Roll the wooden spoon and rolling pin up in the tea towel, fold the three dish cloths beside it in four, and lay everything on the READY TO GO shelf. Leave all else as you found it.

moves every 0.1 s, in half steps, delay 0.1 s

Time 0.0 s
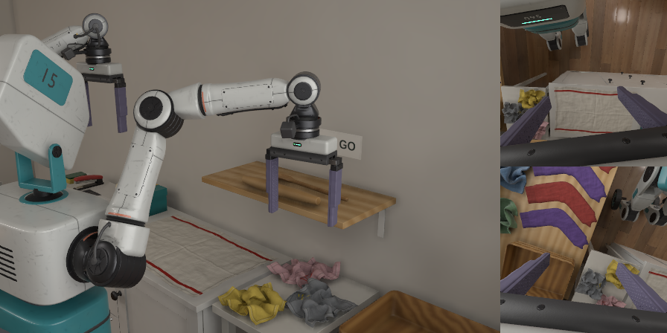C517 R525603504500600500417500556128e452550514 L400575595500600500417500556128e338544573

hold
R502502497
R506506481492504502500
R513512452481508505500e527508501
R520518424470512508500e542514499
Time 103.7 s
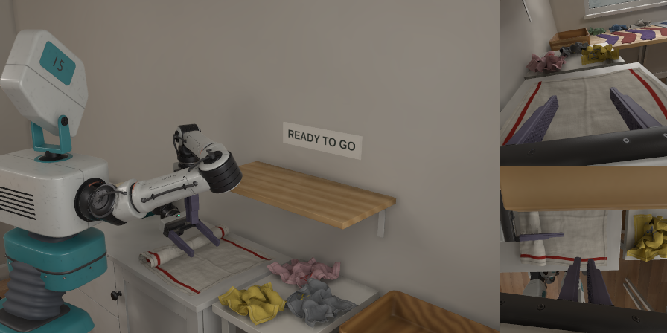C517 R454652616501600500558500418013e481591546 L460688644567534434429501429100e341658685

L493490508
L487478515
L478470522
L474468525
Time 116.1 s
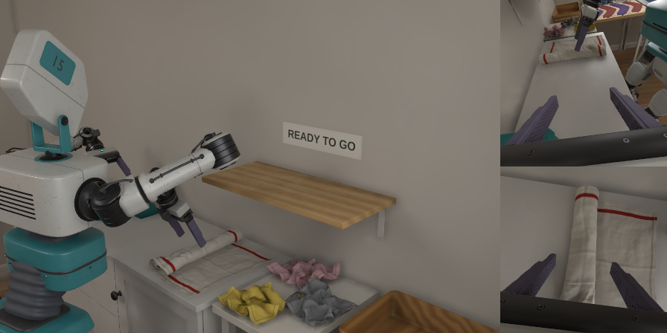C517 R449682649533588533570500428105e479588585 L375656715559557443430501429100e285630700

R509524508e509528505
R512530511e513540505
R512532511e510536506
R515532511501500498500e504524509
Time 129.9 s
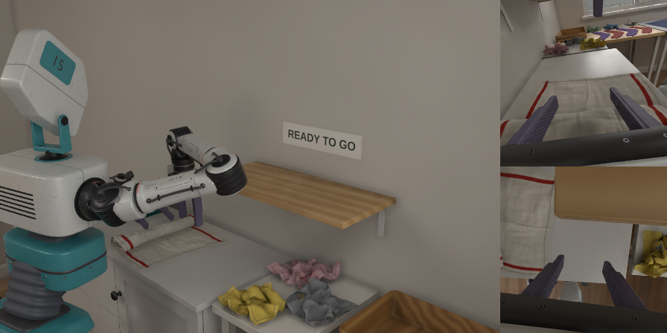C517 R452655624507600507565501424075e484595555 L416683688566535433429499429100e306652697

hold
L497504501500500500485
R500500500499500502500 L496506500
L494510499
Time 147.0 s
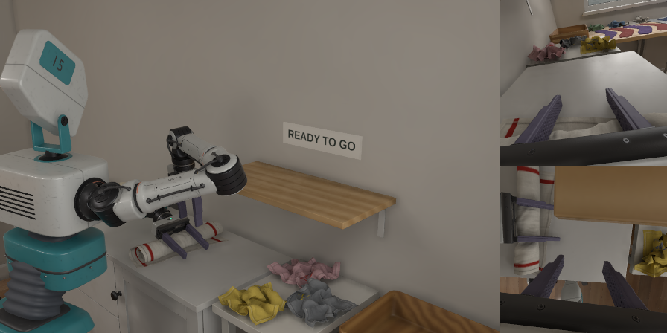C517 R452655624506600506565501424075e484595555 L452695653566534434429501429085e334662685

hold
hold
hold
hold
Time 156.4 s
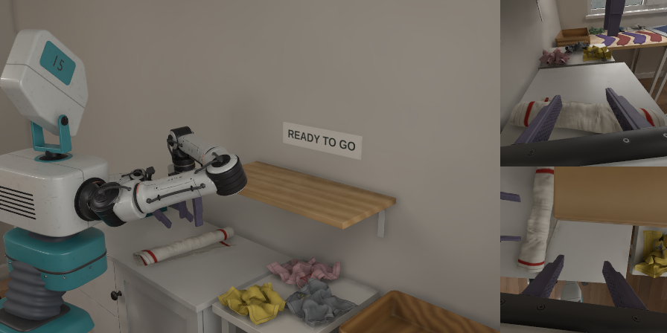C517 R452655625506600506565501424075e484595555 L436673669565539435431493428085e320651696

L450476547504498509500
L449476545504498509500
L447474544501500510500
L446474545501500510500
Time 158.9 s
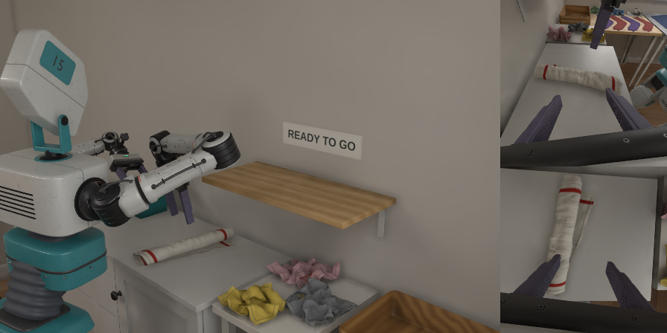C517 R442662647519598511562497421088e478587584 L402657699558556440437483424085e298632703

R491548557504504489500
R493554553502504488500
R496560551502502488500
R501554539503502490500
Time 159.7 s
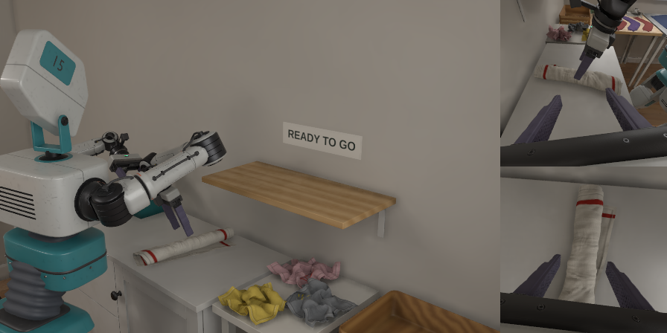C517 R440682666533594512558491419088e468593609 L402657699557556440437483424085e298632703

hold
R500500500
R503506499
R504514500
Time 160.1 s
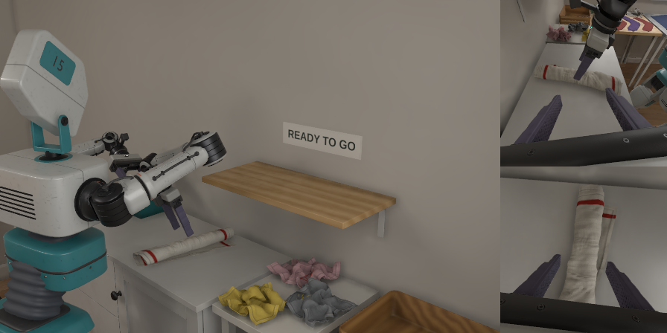C517 R440682666533594513558491419088e468593608 L402657699558555440437483424085e298632703

R508524502
R510530503
R510532503503500499500
R510532503
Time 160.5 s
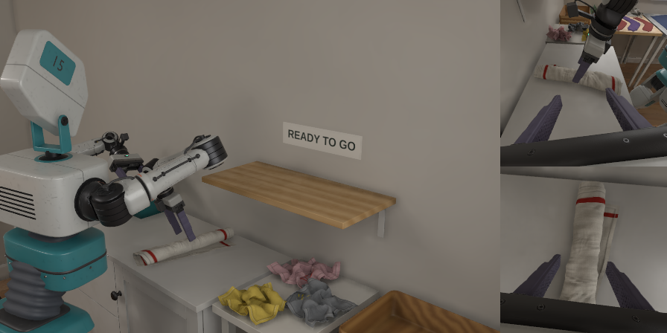C517 R441687667533594513558491419088e469596609 L402657699558556440437483424085e298632703

R510532503
R511530501e500510504
R508524502
R505516503
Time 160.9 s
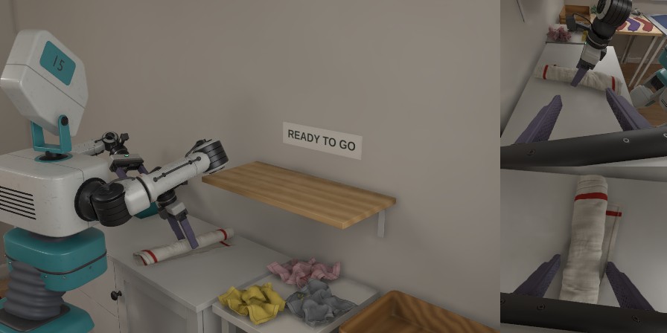C517 R444694667533593514558492419088e470599610 L402657699558556440437483424085e298632703

R502510501
hold
R500500500
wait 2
R500500500500500500460
R500500500500500500460
R500500500500500500460
hold
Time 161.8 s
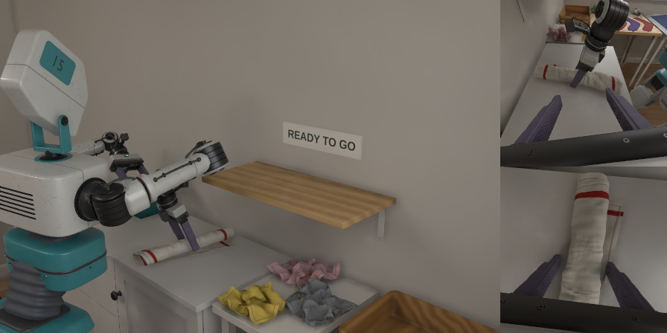C517 R444696667533593514558492419088e470600610 L402657699558556440437483424085e298632703

hold
R500500500500500500460
R500500500500500500490
R500498500500500500490
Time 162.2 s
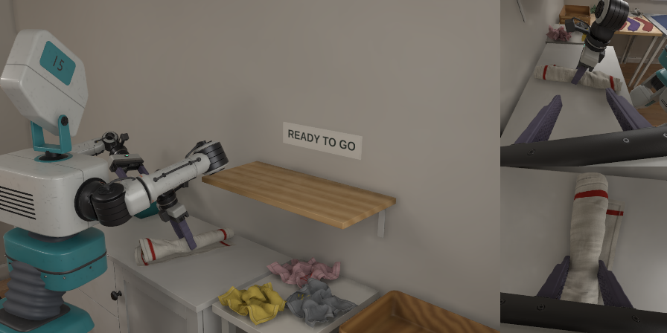C517 R444696667533593514558492419050e470600610 L402657699558555440437483424085e298632703

R500498500500500500490
R500498500500500500490
hold
hold
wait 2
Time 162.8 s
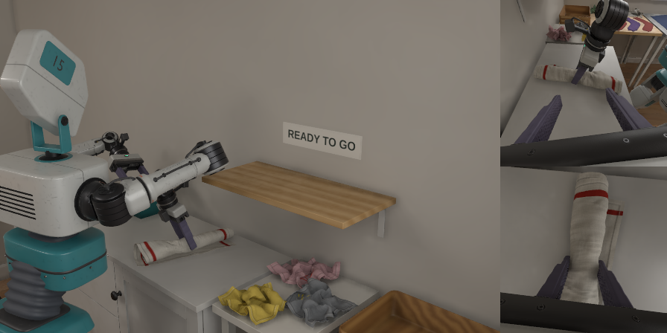C517 R444696667533593514558492419050e470600610 L402657699558556440437483424085e298632703

R499488502503500502500
R499476502505500503500
R496462502506500506500
R494452506508500507500
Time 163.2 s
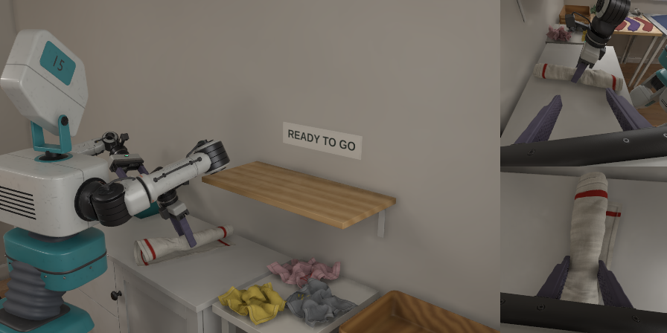C517 R444693667531594516558495419050e471599608 L402657699558555440437483424085e298632703

R493448508509500508500
R493450505508500507500
R491448508507500504500
R490450510505500503500
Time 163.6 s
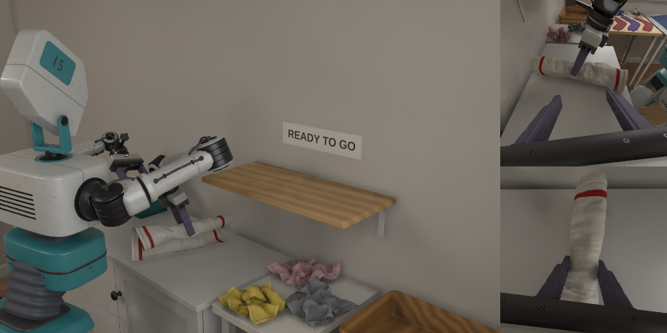C517 R442682669526594522558503419050e473595602 L402657699558555440437483424085e298632703

R490450510505500503500e497474489
R490452510505500503500
R490460510505500503500
R493472508503500502500
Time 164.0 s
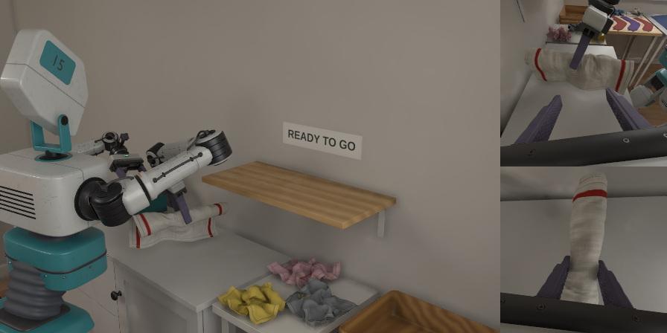C517 R440671671524594525558507419050e473590600 L402657699558555440437483424085e298631703

R496484502
hold
hold
hold
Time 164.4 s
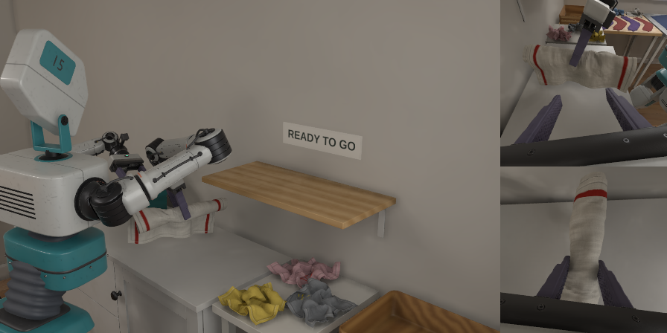C517 R439669672523594526558508419050e473589599 L402657699558555440437483424085e298632703

hold
hold
hold
hold
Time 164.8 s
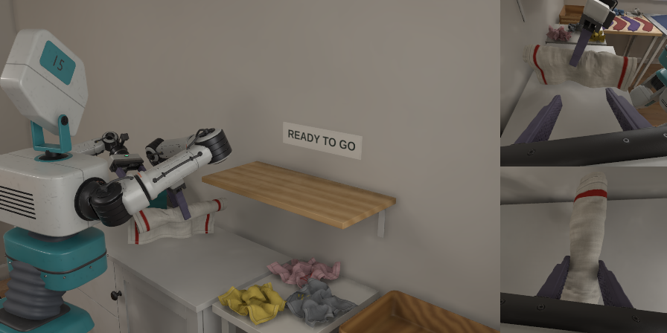C517 R439669672523594526558508419050e473589600 L402657699558556440437483424085e298632703

hold
hold
hold
hold
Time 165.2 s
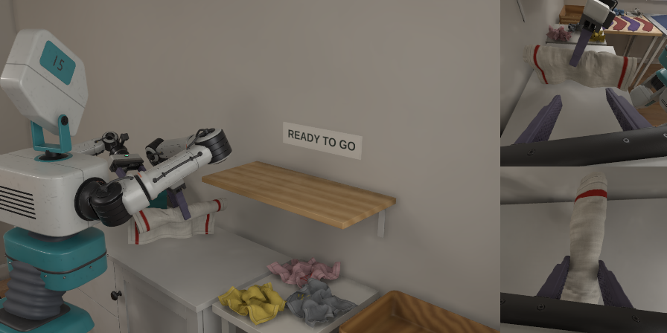C517 R439669672523594526558508419050e473589600 L402657699558556440437483424085e298632703

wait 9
R499496502502500501500
R498486503
R494472506502502501500
R491456508
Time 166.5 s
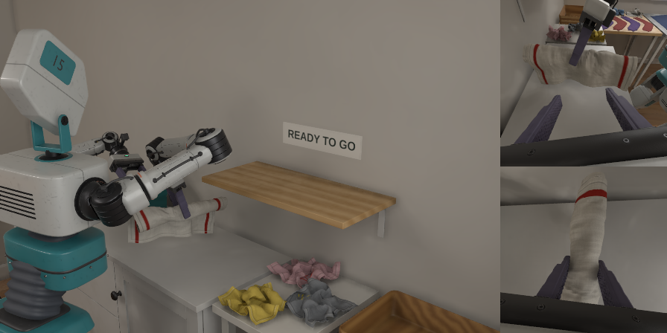C517 R439667672523594527558509419050e473589599 L402657699558556440437483424085e298632703

R490444510503504502500
R491432508503504502500
R492424509505504503500
R493422508505504503500e486466488
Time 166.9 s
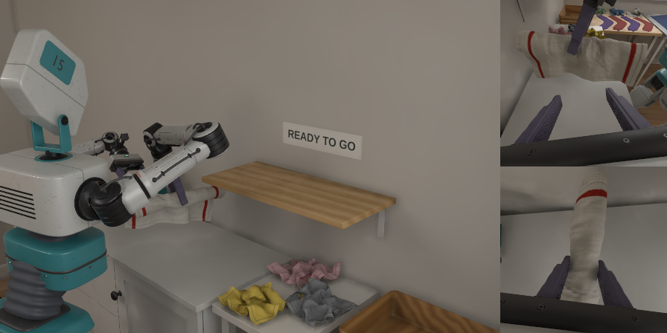C517 R437654675522593528555512418050e471584599 L402657699558555440437483424085e298632703

R494424506503504502500
R495428504504504500500
R496430502506504501500
R500432500505506503500
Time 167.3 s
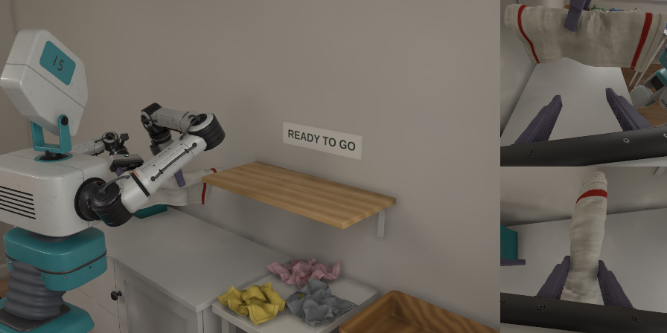C517 R436638676521593531553516416050e468578596 L402657699558555440437483424085e298632703

R503432499505508503500
R505434496508516502500
R508432491508522502500
R516430484510526503500
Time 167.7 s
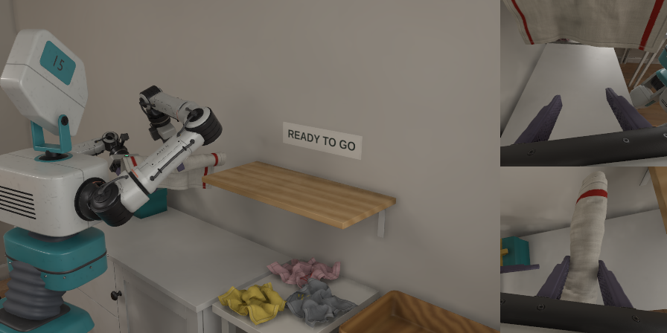C517 R437624675522592533544521413050e466573593 L402657699558555440437483424085e298632703

R520430477511526501500
R526432471511526501500
R528436467510526503500e494476462
R531442465510526503500
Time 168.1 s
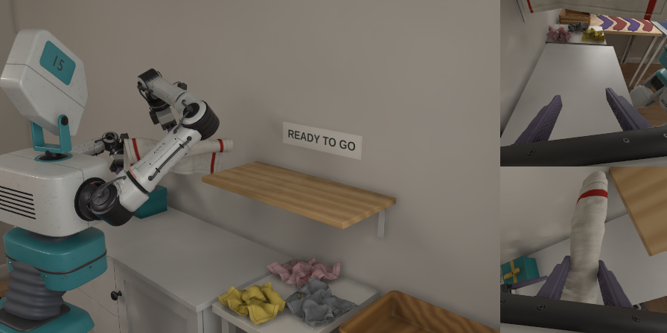C517 R441609670527590535526528408050e465568587 L402657699558555440437483424085e298632703

R535448463508526502500
R535456463510526503500
R536466461511526501500
R537476459509526500500
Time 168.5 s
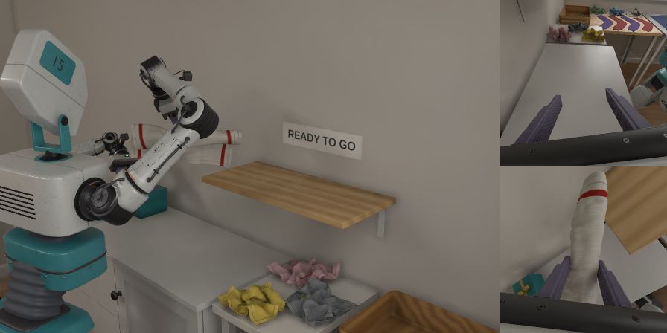C517 R449598662532588536507536407050e465565579 L402657699558555440437483424085e298632703

R539484460507526500500
R543490458508526498500
R547492453509524496500
R550490448508524498500
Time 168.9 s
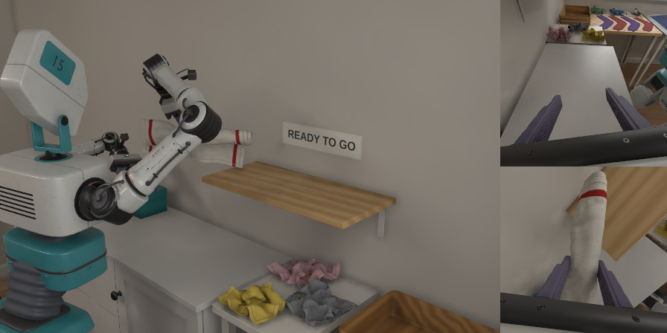C517 R458595652539585535489542410050e467566571 L402657699558555440437483424085e298632703

R554492446508526498500e512512451
R558492443508526498500e511514449
R557492440508526498500
R557494440508526498500
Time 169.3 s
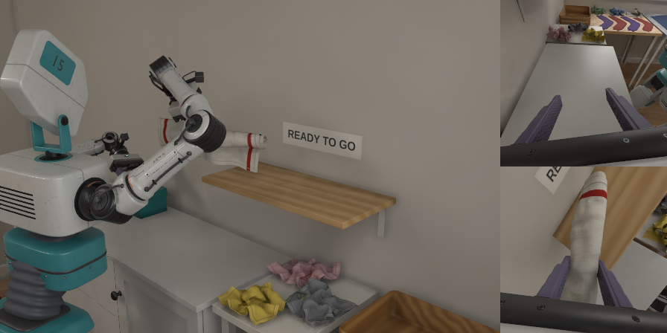C517 R470594640547582532473548416050e471569560 L402657699558555440437483424085e298632703

R559494441507524495500
R559496441507524495500
R558496443508526498500
R557498445508522498500
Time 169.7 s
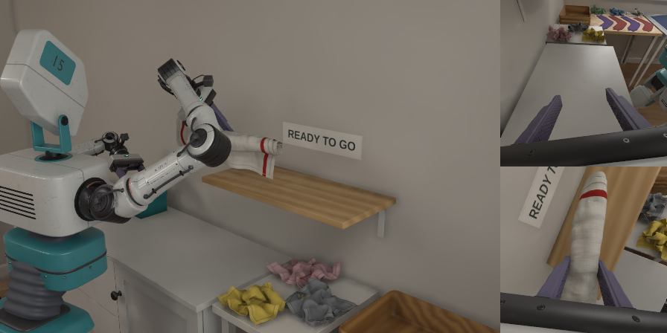C517 R483593627554579528460554426050e474576550 L402657699558555440437483424085e298632703

R554498446506518497500
R553500447505514496500e507534460
R554502450505510496500e506536462
R556504451506510494500e506540465
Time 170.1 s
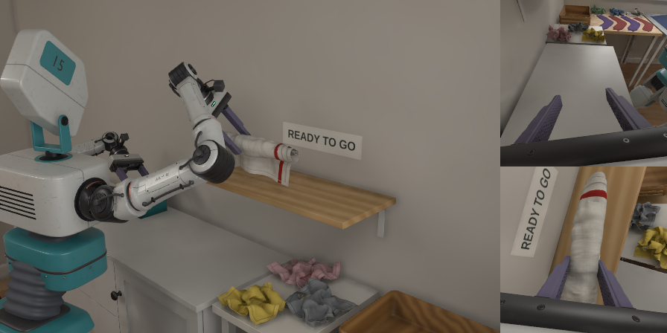C517 R496593614559576525452559435050e476586540 L402657699558555440437483424085e298632703

R556506451504510493500e505542466
R556508451503510495500e504542468
R556510454505510496500e502542471
R556510454505510496500
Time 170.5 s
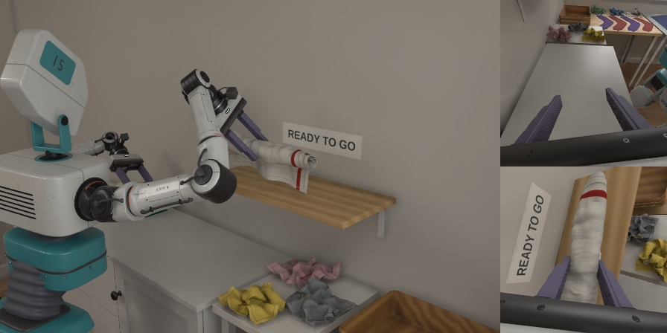C517 R507595604563574523450562440050e477593534 L402657699558555440437483424085e298632703

R556512454505510496500
R552512458505510496500
R543510465505508496500
R534506473502506497500
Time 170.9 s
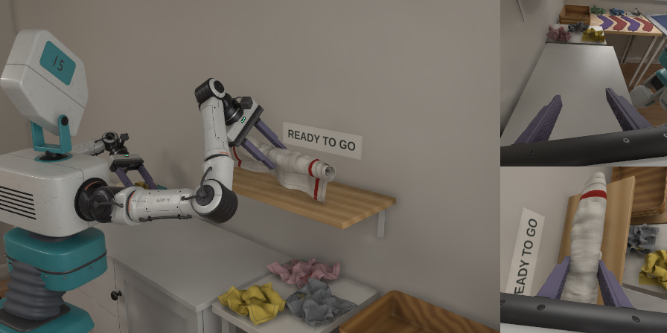C517 R519598595567571522448566446050e478603529 L402657699558556440437483424085e298632703

R523504481501504498500
R511502493501502498500
hold
hold
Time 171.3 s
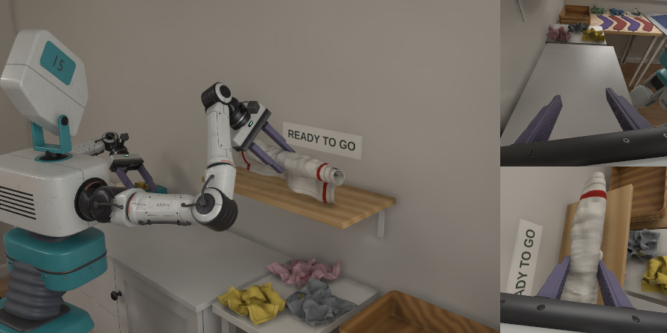C517 R523599592568570521447567448050e478608527 L402657699558556440437483424085e298632703

R498498499
hold
hold
hold
R505502503
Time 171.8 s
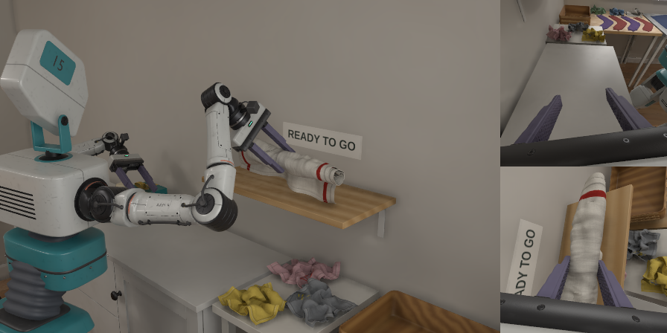C517 R523599591568570521447567448050e478608527 L402657699558556440437483424085e298632703

R515506506501500498500
R524510511502500497500
R529512514
R534514517502500497500
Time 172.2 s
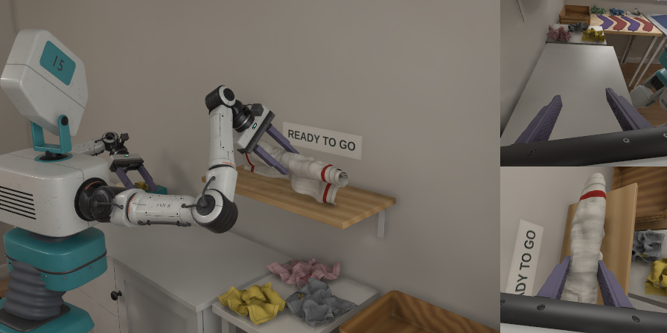C517 R527601593569569521448568448049e478609527 L402657699558556440437483424085e298632703

R536518521503500495500
R534522524
R533522526
R533522528503500499490
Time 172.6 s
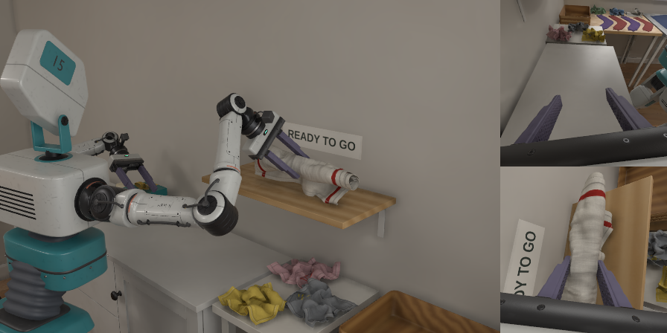C517 R535605598570568522449569449048e478610528 L402657699558556440437483424085e298632703

R532524530503500499490
R532524530501500498490
R532520530502500497500
R532516530
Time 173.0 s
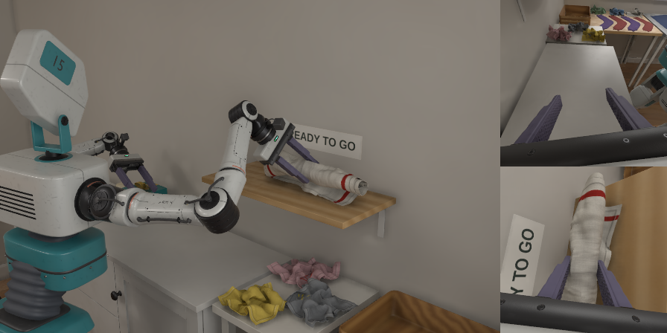C517 R542611604571567522449570450048e479609529 L402657699558556440437483424085e298632703

R532516532
R531512534
R531510534
R529506530
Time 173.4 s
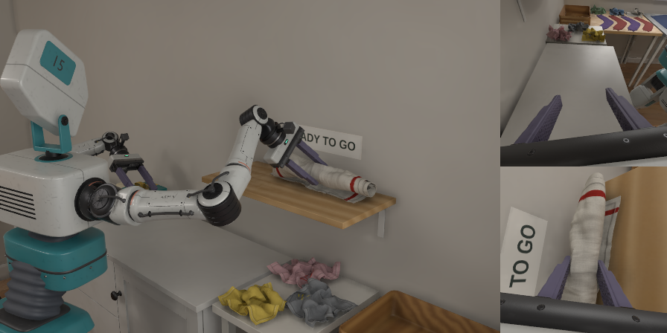C517 R550614611571567523450571450048e480606533 L402657699558556440437483424085e298632703

R526504527
R519502520e508494523
R513502514
hold
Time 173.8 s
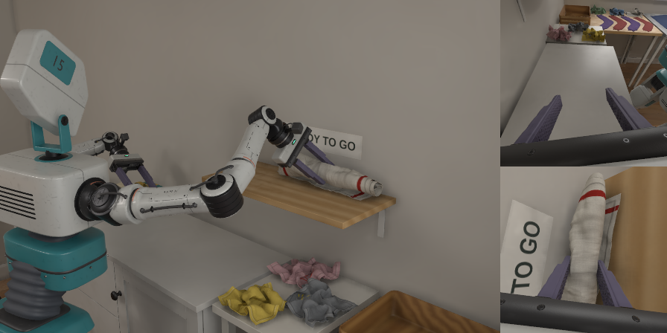C517 R555616617571567523450570450048e482603538 L402657699558556440437483424085e298632703

R502496501
hold
hold
hold
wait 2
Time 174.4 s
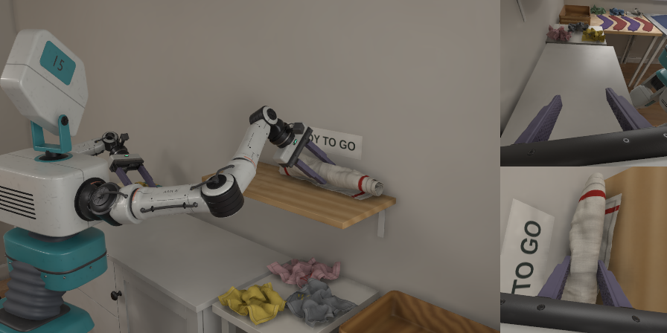C517 R555616617571566523450571450048e482603538 L402657699558556440437483424085e298632703

hold
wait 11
R499500502
R501500503
R502500504
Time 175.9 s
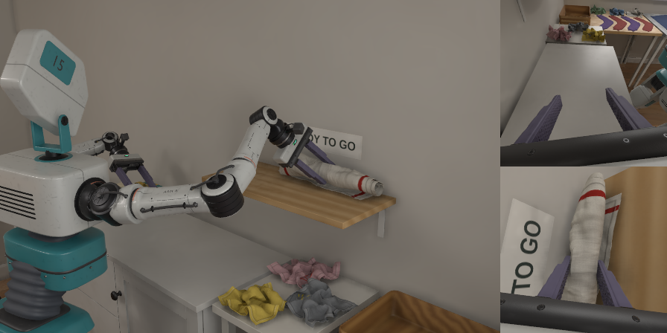C517 R555616617571566523450571450048e482603538 L402657699558556440437483424085e298632703

R503502502
R502502501
hold
R500500500
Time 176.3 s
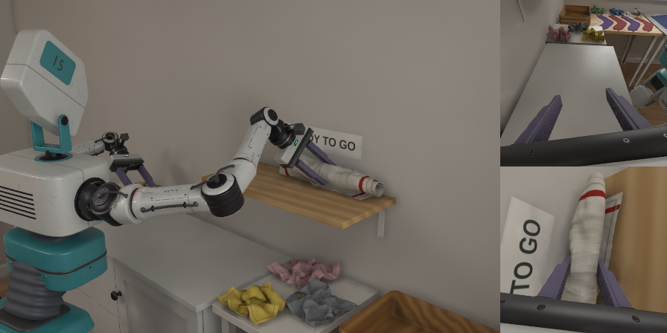C517 R556617618571566523450571450048e482603539 L402657699558556440437483424085e298632703

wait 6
R499496502500500500514
R501496503
R502494504
R502494504
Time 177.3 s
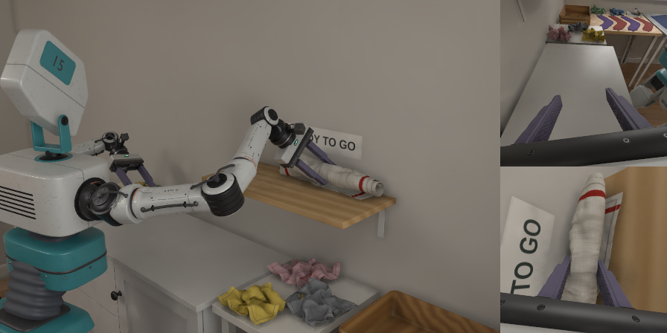C517 R556616618571567523450571450048e482602539 L402657699558556440437483424085e298632703

R502494504
R503500502
hold
hold
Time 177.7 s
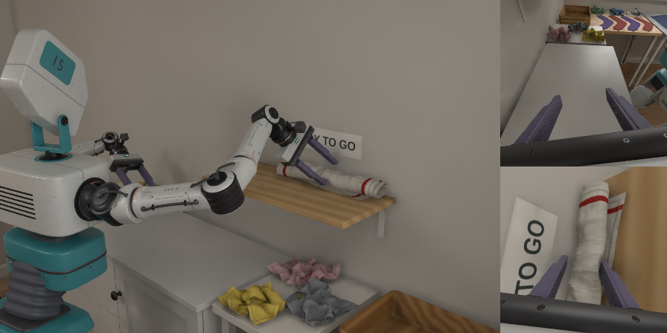C517 R557615619571566523450571450062e482602540 L402657699558556440437483424085e298632703

hold
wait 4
R496496500
R489490496
R482482495
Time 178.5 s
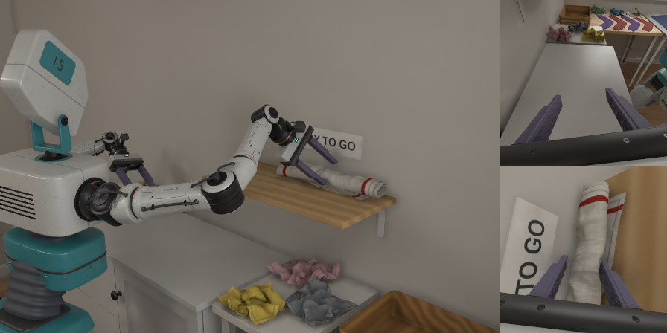C517 R556615619571566523450571450062e482602540 L402657699558556440437483424085e298632703

R479480493
R477478492
R477478492
R479476493
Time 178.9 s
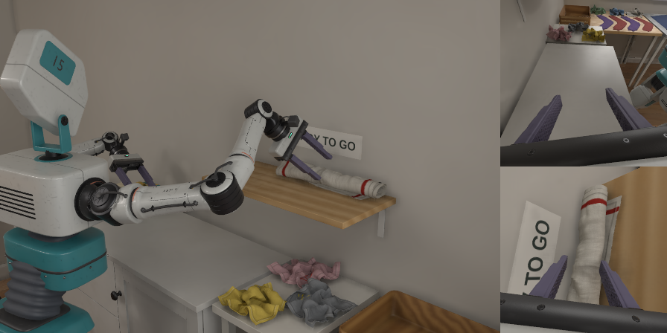C517 R551610617571566523450571450062e482601539 L402657699558555440437483424085e298632703

R479476493
R478476494
R479476493
R481474494
